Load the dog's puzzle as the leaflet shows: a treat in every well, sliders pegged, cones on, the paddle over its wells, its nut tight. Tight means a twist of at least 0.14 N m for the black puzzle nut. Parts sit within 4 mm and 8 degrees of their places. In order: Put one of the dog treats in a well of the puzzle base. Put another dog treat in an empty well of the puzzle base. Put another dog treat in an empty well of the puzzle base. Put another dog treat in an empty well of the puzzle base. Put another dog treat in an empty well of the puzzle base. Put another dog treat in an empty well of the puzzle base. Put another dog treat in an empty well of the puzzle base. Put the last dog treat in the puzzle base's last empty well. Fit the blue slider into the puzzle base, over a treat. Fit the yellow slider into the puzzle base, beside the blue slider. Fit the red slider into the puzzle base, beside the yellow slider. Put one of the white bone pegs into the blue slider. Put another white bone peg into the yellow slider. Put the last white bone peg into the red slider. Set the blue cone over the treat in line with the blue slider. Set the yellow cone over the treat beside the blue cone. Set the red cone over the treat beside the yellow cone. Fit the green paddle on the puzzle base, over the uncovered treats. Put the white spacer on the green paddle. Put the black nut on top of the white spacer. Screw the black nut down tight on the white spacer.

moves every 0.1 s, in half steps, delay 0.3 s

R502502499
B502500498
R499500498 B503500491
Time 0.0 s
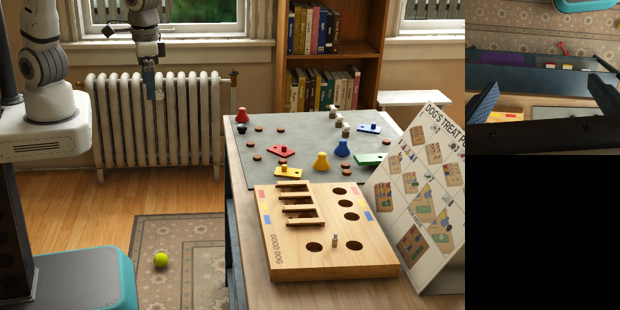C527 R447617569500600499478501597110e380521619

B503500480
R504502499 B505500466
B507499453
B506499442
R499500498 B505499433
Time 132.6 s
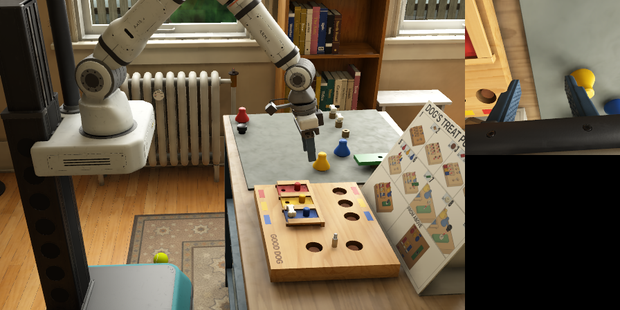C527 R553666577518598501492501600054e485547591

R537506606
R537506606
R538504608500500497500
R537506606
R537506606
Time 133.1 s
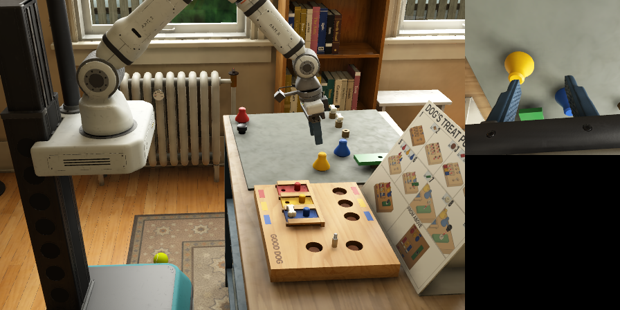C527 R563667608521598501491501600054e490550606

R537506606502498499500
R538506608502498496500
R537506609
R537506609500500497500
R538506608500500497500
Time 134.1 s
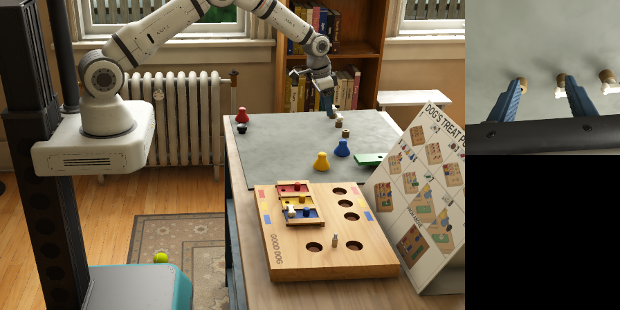C527 R581669665525597502491500600054e498568635

R535506585500500497500
R529504561
R521502532
R516502513
hold
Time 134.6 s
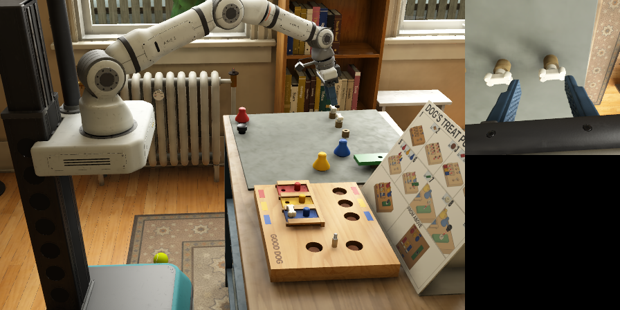C527 R589670689526596502490501600054e501586649

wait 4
R509504505
hold
R509504505500500500500
hold
hold
R513520503500498500500
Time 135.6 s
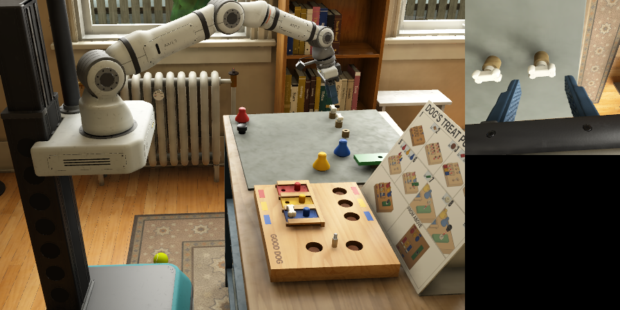C527 R590670692527596502490500600054e501590651

R515538503500496500500
R517546505
R517540505
R514524504
hold
hold
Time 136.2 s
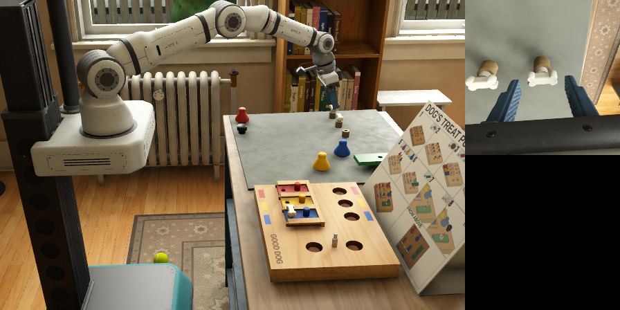C527 R591675692528596503488500599054e502594651

R511504504500500500460
R511504504500500500460
R511504504500500500460
R511502504500500500460
R511504504500500500460
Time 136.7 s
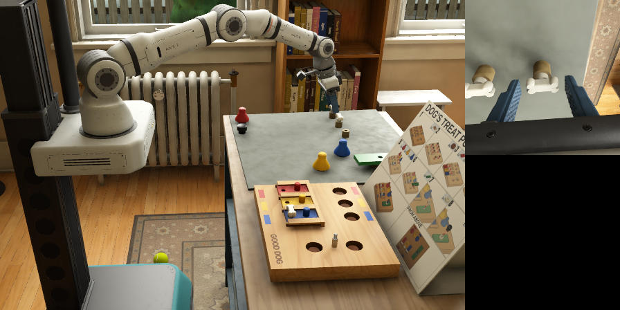C527 R591678692528596503488500599054e503596651

hold
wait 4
R509484505
R510462502
R505442493
R500440477
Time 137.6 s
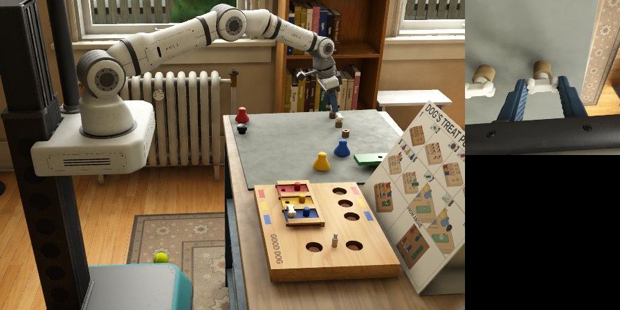C527 R591678692528596504488500599038e503596651

R486458444
R475480415498502501500
R470494399
R470496396
R468498397500502503500
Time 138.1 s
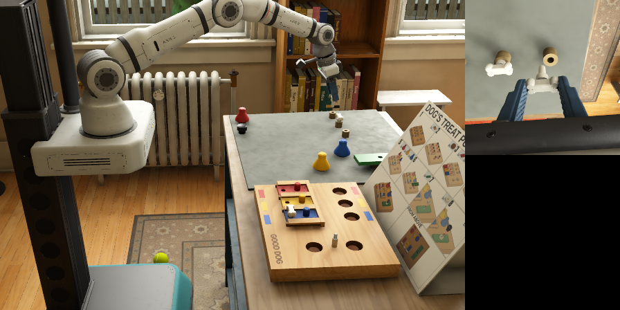C527 R589666686528596504488500599038e500582647

R470498399
R470500399
R468500397
R468498397498502501500
R468498397
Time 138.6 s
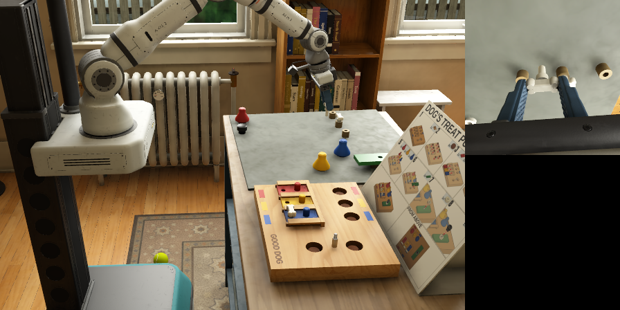C527 R579664659528596503489500599038e495562633

R470498396
R470498396
R471498397500502500500
R470498399
R468498397
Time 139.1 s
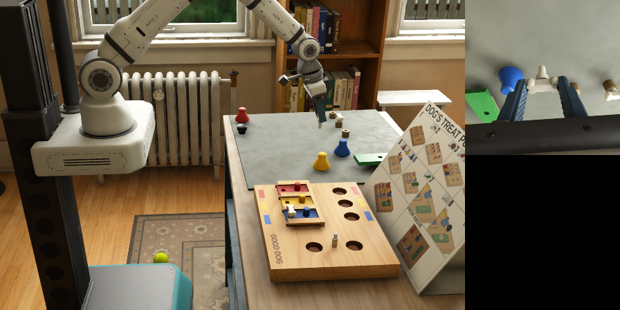C527 R570663634528596503490500600038e489551619

R468496397498502501500
R470498396
R470498396
R470498396
R468496397500502500500
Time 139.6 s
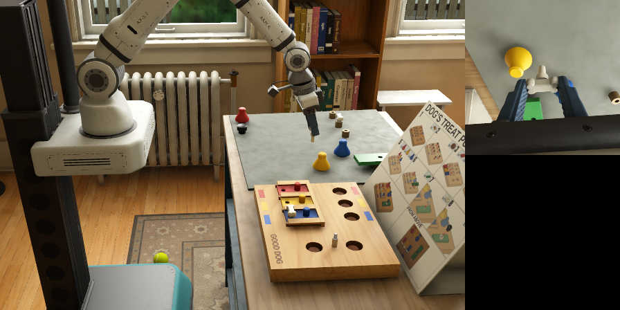C527 R559661604528596503491500600038e483544605

R468498397
R470498396
R470498396
R468498397500502503500
R468496397
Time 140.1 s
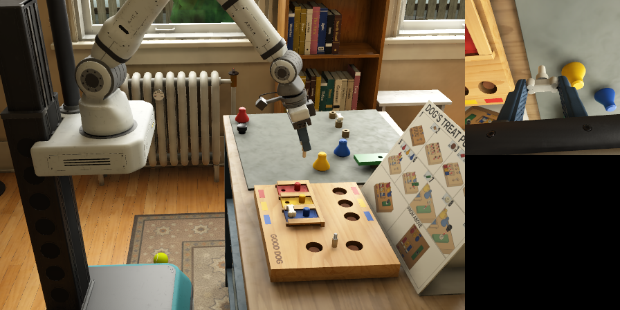C527 R549660576528596502492500600038e478541591

R470498396500502500500
R471506397
R472514405
R482526433
R491534463
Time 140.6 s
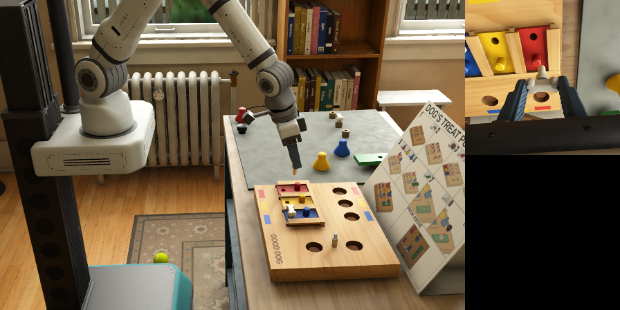C527 R540659549527596502493500600038e472540578

R500526484
hold
hold
hold
hold
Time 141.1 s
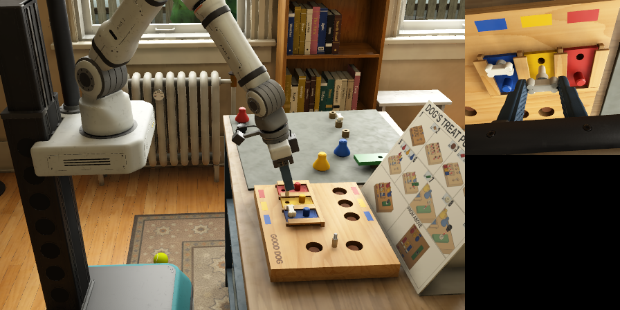C527 R534665534527596502494500600038e472544569

hold
R503514500
R503528500
R503530500
R504522499
R503512497
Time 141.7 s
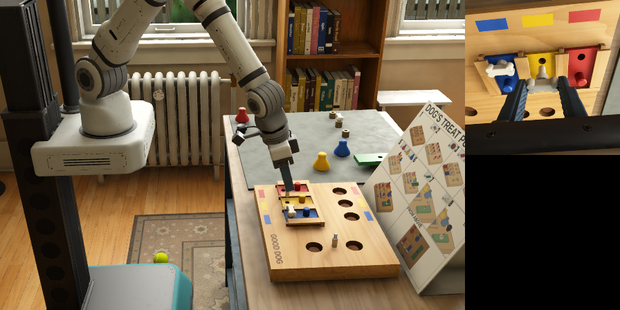C527 R534665534528596502494500600038e473545569

hold
R503504500
hold
R504502499
R506508498
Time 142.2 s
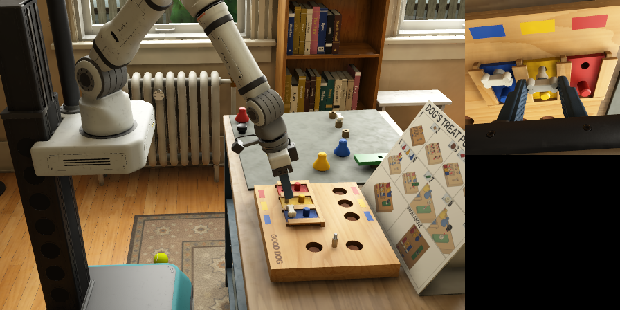C527 R534670534528596502494500600038e474547567

R504518499
R504524499
R502522499
R503514497
hold
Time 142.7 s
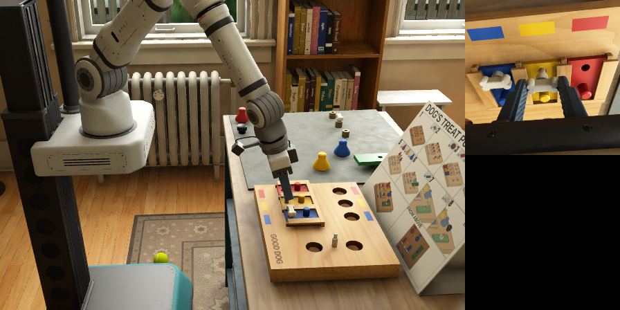C527 R534671534528596502494500600038e475548567

hold
R503502500500500500510
hold
hold
hold
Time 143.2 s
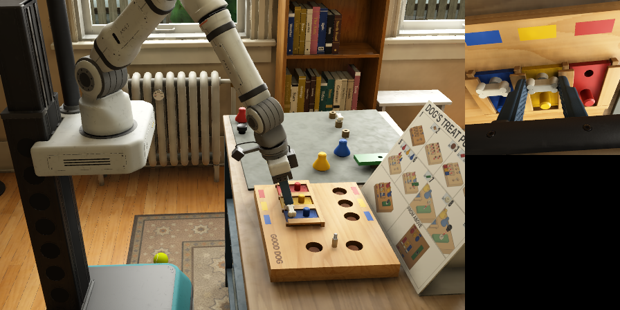C527 R534675534528596502494500600038e476549566

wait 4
R506500498
hold
hold
R504498499501500502506
R506476501
R509456508
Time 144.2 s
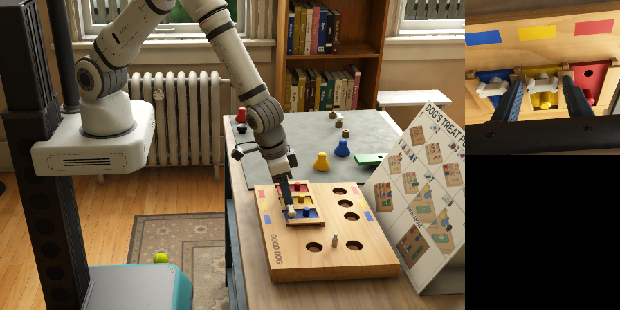C527 R534674534528596502494500600048e476549566

R520454541498500501500
R535466575500500503500
R544486596500498503500
R546500602501498504500
R546506604
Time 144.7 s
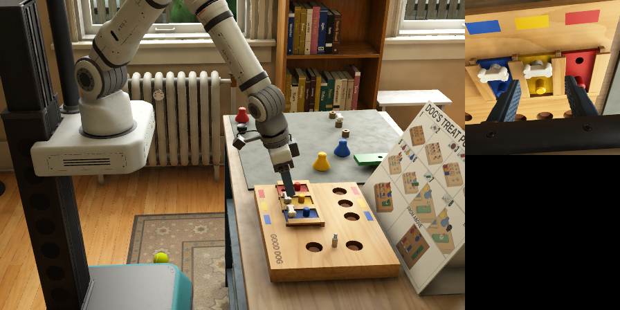C527 R535667537527596502494500600054e474545570

R549506605500500503500
R547508606500500503500
R547508606501498504500
R547508606501498504500
R547506606
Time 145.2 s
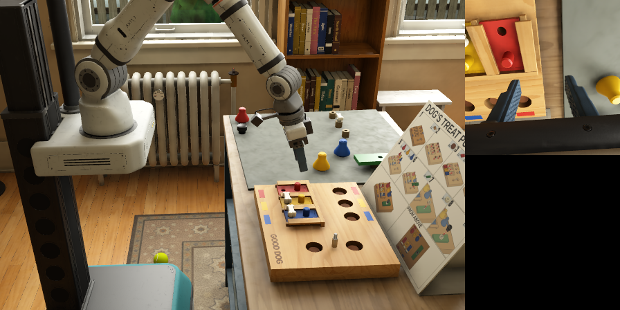C527 R547666564525597501493500600054e480544584

R547506606500500503500
R547506606
R547506606500498503500
R547508606501498504500
R549508605
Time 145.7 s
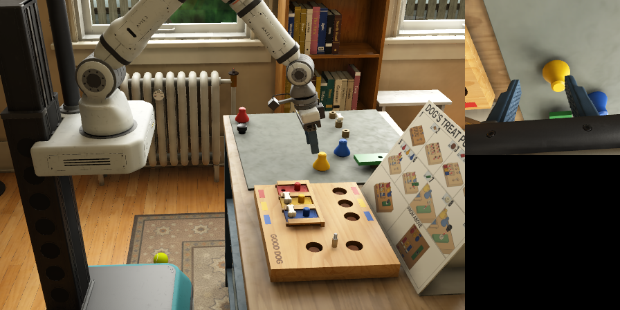C527 R557667590522598501493500600054e487548599

R550508606
R548506608500498503500
R548506608
R550508606500500503500
R550508606501500504500
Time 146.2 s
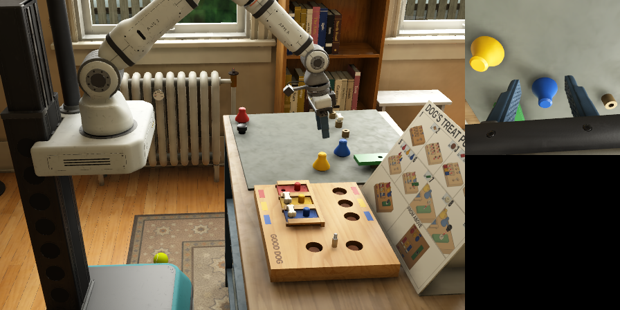C527 R571668620519598501492500600054e494556614

R548508608
R550508606501498502500
R551508608501498502500
R553508604
R546506586500500500500
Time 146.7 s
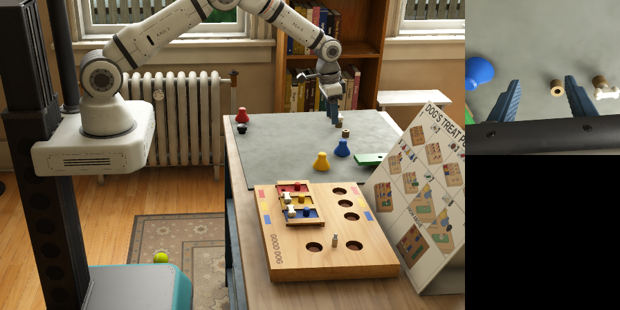C527 R582669648516599501491500600054e501570628

R537504562500500500500
R526502533
hold
R514500504
hold
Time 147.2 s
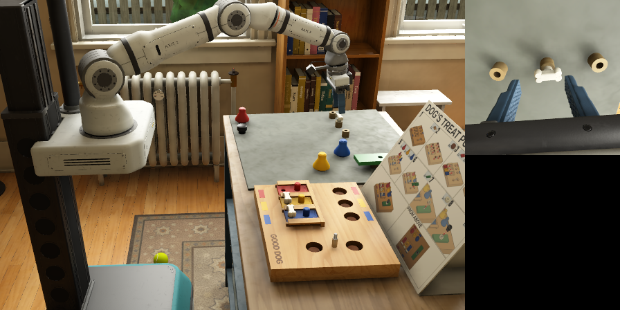C527 R592670671514599501491500600054e506591640

R512506506
R513522503500498500500
R513538503
R513544503
R514538504
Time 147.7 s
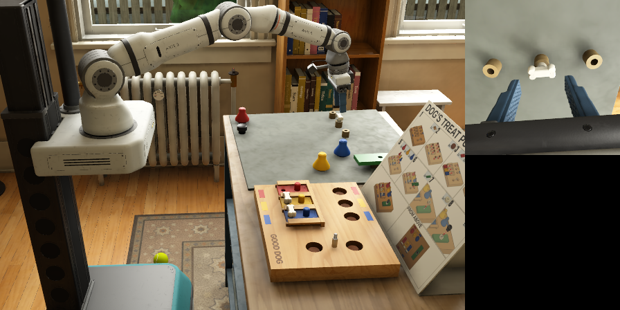C527 R593670673515599501490500600054e507592641

R514524504
hold
hold
hold
hold
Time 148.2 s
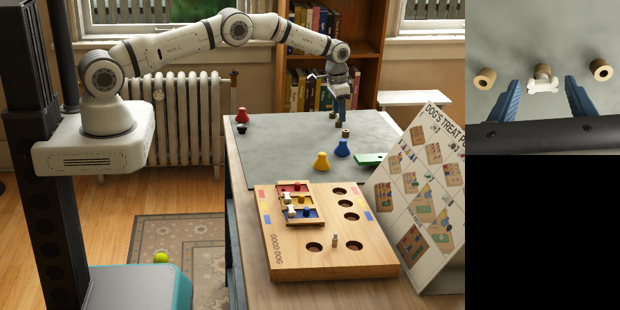C527 R593679672515599502489500599054e508597641

R511504504
R509504505
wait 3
R513504503498500501460
R513504503498500501460
R512504506501500502460
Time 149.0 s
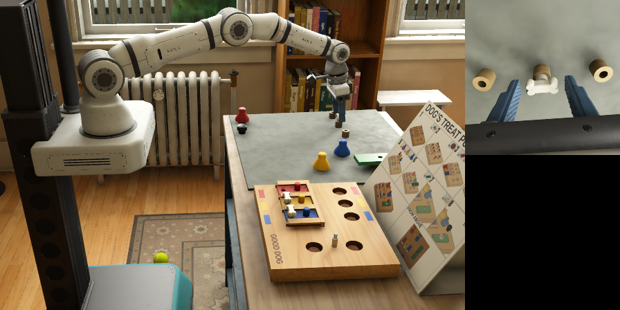C527 R593679673515599502490500599054e508597641

R512504506501500502460
R511504504500500500461
hold
hold
hold
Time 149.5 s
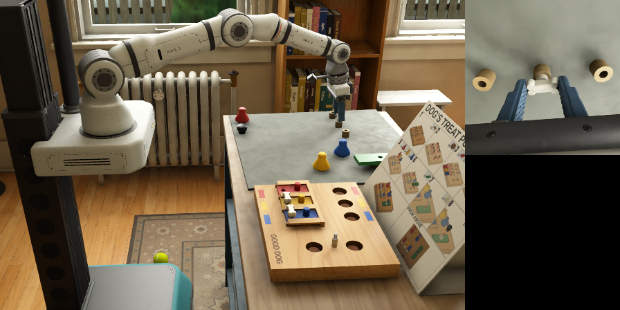C527 R593679672514599502489500599038e508598641

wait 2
R511484504
R511462501
R507442492
R498440476
R480456444
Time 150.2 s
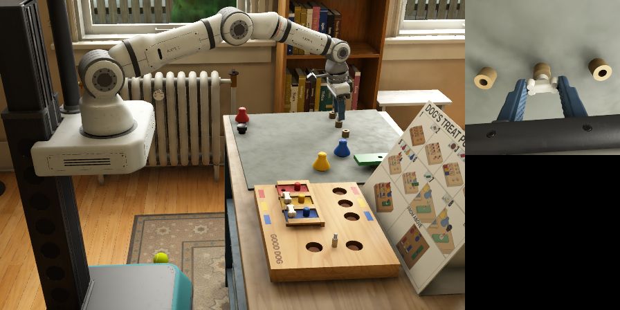C527 R593678672514599501489500599038e507596641

R464480414
R457494399500502503500
R457496399
R458498400
R457498399
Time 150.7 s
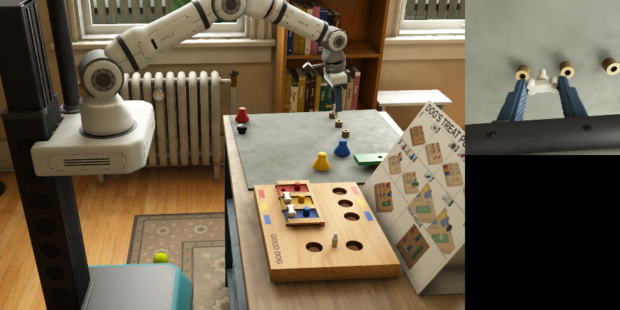C527 R587665661515599502489500599038e503577634

R457498399498502501500
R458498397
R458498397
R457496399
R458496400498502501500
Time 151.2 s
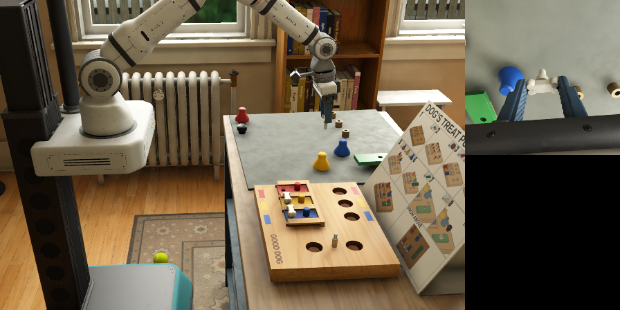C527 R573664631514599501491500600038e496559620

R458496400
R458498397501502502500
R458496397
R458496397
R457498399498502501500
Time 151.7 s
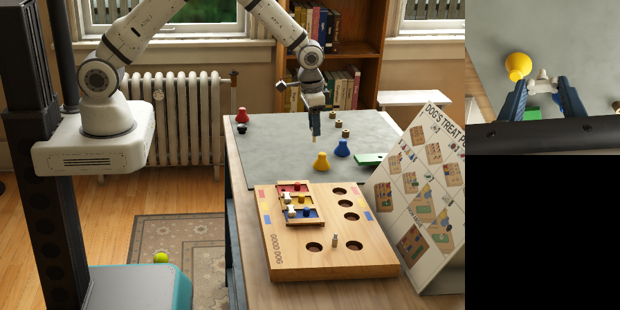C527 R560662604514599501491500600038e488549607

R457498399
R460496399
R460496399
R457498399
R457504399500502500500
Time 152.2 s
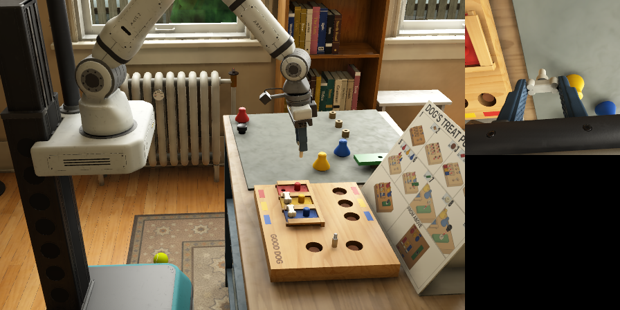C527 R547661577514599502493499600038e481543593

R462512405
R474526433
R488534463
R496526485
hold
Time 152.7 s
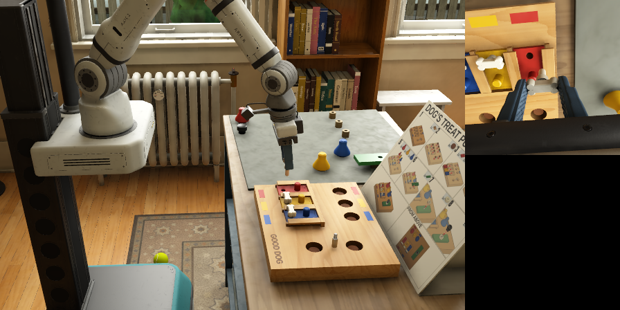C527 R535662552514599502494499600038e474541580

R504502499
hold
R504504499
R504514499
R504524499
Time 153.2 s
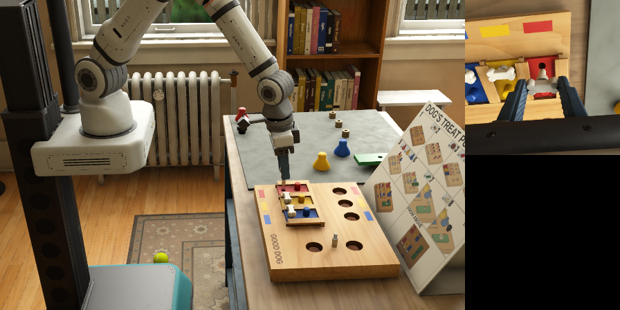C527 R533665549514599501494500600038e475543577

R504528499
R503524497
hold
R504504499
hold
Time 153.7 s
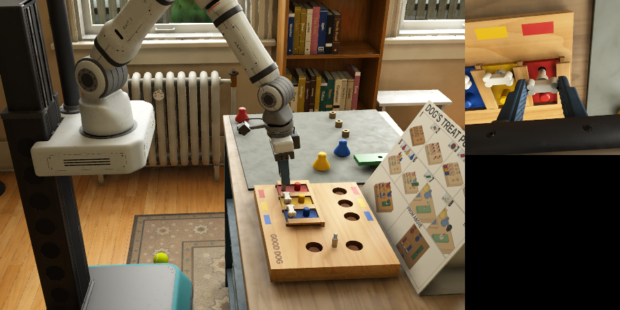C527 R533669549514599501494500600038e477545576

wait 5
R504502499
hold
hold
R504514499
R504524499
R504524499
R504518499
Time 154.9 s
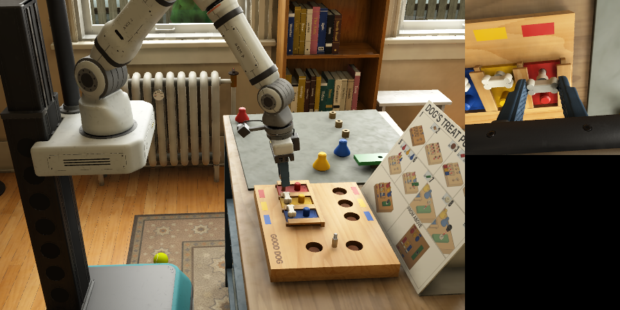C527 R533671549514599501494500600038e478546576

hold
R504506499
hold
hold
R504502499500500500510
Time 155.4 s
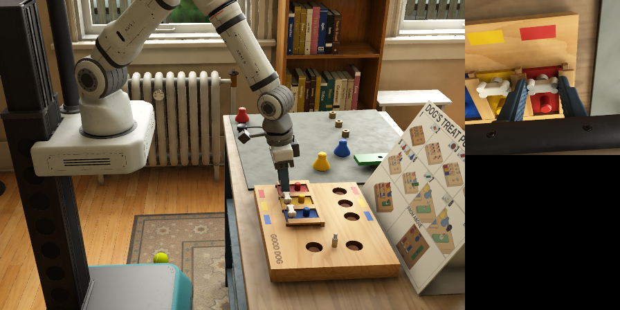C527 R533675549514599501494500600038e480548575

hold
hold
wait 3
R504478502500500500496
R508456507
R526452533500500503500
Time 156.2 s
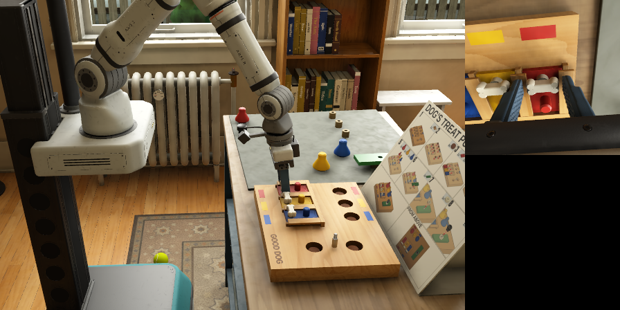C527 R533675549514599501494500600048e480548575

R549468561499500506500
R564488579499500506500
R568500587499500506500
R567506590499500506500
R569508588501500504500
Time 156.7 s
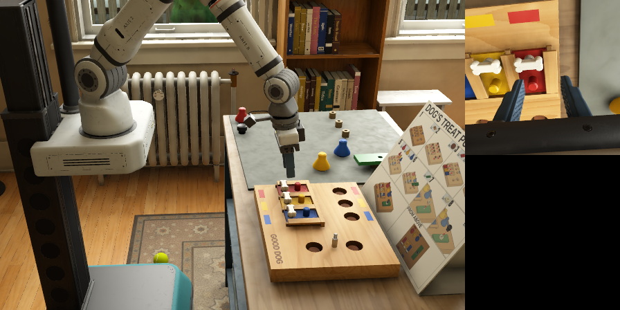C527 R538666556512599501494500600044e479544580

R569508588501500504500
R569508588501500504500
R570508590501500504500
R570508590499500506500
R570508590499498506500
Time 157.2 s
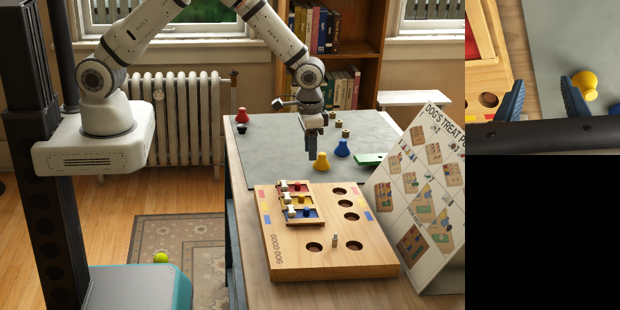C527 R555666579508600500494500600044e489551593

R570508590501498504500
R570508590501500504500
R568508584501500504500
R555508568
R543506547501500502500
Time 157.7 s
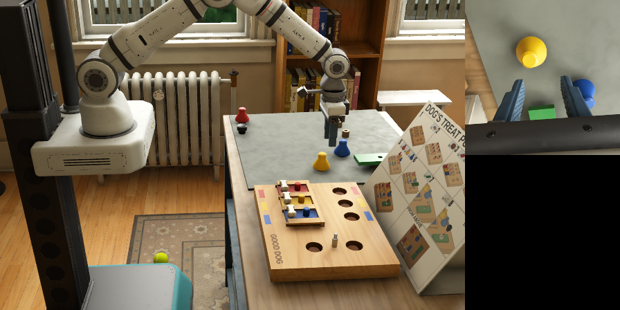C527 R573667603503600500493500600044e500563605

R526502526
R515504509500500500500
hold
R507502499
R508504501
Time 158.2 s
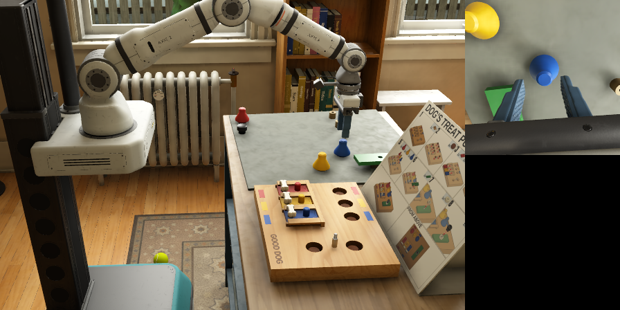C527 R584668618500600500494500600044e507576613

R513522500
R517540502
R514550502
R511544501
R508526501
R508512501
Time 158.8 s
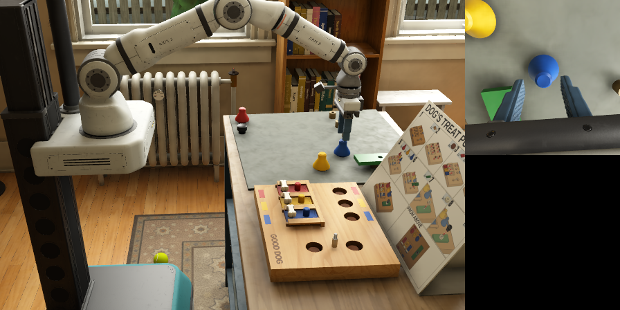C527 R585672618500600500494500600044e508579613

hold
hold
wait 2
R508502501500500500460
R508502501500500500460
R508502501500500500460
